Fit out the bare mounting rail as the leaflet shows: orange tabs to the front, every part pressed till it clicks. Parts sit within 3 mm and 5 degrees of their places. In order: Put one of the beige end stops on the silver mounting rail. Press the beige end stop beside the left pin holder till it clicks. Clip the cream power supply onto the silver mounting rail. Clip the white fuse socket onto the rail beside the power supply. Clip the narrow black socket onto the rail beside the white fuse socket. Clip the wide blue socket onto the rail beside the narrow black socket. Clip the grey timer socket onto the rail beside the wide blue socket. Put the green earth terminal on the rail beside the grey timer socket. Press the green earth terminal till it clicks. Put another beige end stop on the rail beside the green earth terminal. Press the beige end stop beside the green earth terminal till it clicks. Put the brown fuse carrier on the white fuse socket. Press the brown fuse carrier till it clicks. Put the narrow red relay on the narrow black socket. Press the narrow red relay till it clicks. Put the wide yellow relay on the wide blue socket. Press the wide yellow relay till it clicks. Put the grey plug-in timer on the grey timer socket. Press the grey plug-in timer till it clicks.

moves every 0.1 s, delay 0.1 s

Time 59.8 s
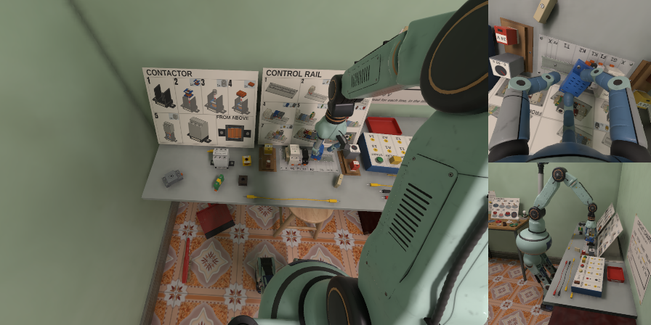C560 R568644352510599498403510521038t500475645i525513646m475512646e554523289

R504522506501483500500
R502527503501491500500
R500522501
R500513500
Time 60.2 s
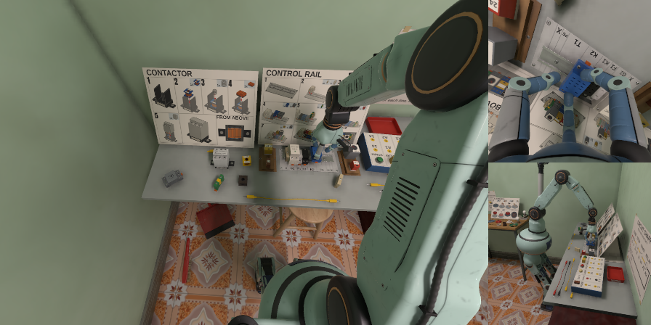C560 R569654354510599500401510504038t500475645i525513646m475512646e555528295

R500505500
hold
hold
R497502501500499499500
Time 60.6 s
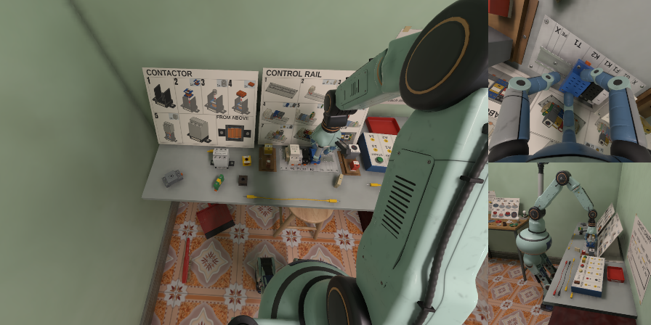C560 R569655354510599500401510504038t500475645i525513646m475512646e555529296

R495503502
R495503503500499499500
R497503502
R498503501
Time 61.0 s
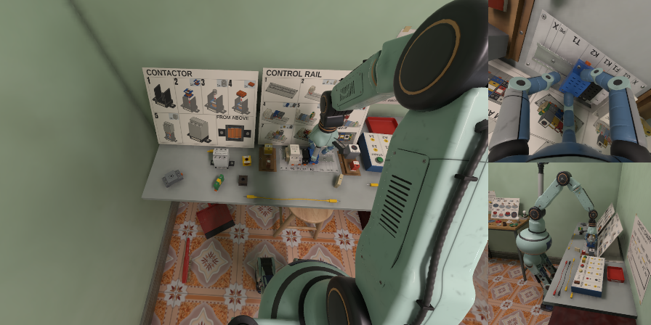C560 R567657355512599500401512503038t500475645i525513646m475512646e554530297

R498503500
R498503499
R498502498
R499502499
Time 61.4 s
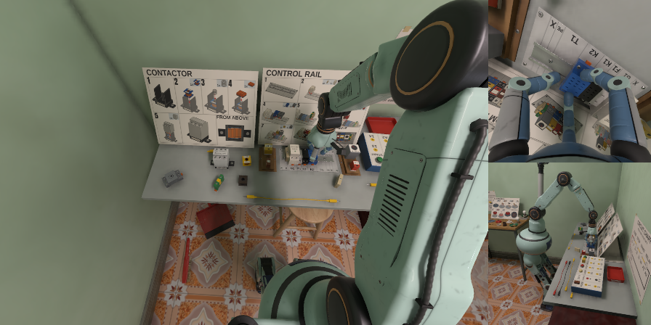C560 R566658355512599501401512503037t500475645i525512646m475511646e553530297

R500503500i495499499
R500505500
R500507500
R499508500
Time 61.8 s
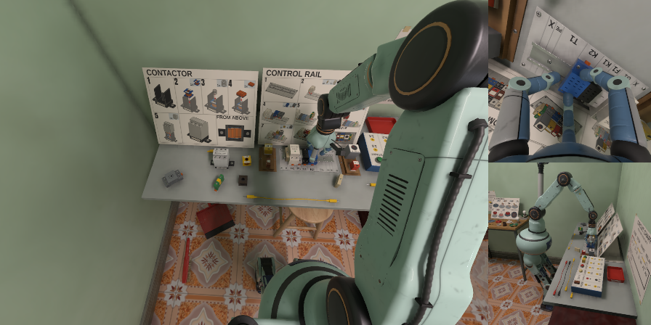C560 R566659355512599501401512503037t500475645i526511646m476511646e553531298

R499509500
R500510500
R501510500
hold
